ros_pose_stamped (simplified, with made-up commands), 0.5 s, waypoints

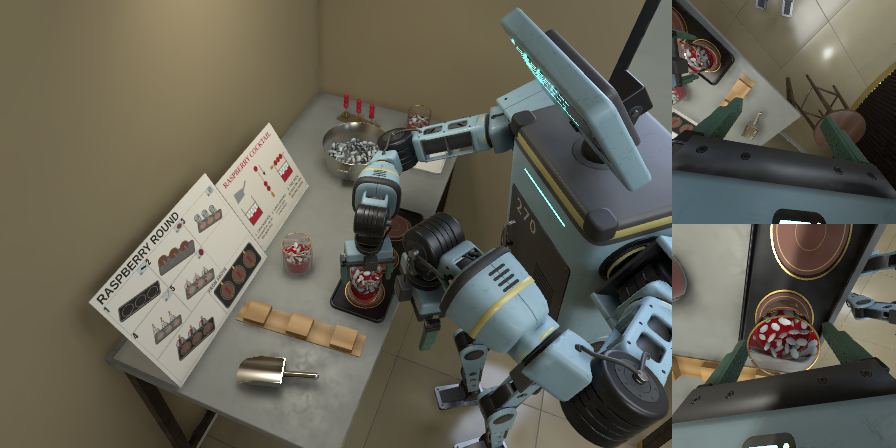R 447 -107 936, 0 0 -100, -100 8 0, 102. L 439 177 1188, 0 0 -100, 1 100 0, 110. Base. Camera 688 632 1970, -14 -66 -74, -98 20 1
right_pose: {position: {x: 0.4466, y: -0.1068, z: 0.9365}, orientation: {x: 0.679, y: -0.734, z: -0.001, w: 0.002}}
right_gripper: {position: 0.1023}
left_pose: {position: {x: 0.4389, y: 0.1770, z: 1.1878}, orientation: {x: 0.003, y: 1.000, z: -0.001, w: 0.002}}
left_gripper: {position: 0.1096}
base: {forward: 0.0000, left: 0.0000, turn_left: 0.000}

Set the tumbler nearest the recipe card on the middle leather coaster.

right_pose: {position: {x: 0.4660, y: -0.1242, z: 0.9921}, orientation: {x: 0.679, y: -0.734, z: 0.002, w: 0.006}}
left_pose: {position: {x: 0.4389, y: 0.1770, z: 1.1880}, orientation: {x: 0.003, y: 1.000, z: -0.002, w: 0.002}}
base: {forward: 0.0001, left: -0.0001, turn_left: 0.000}
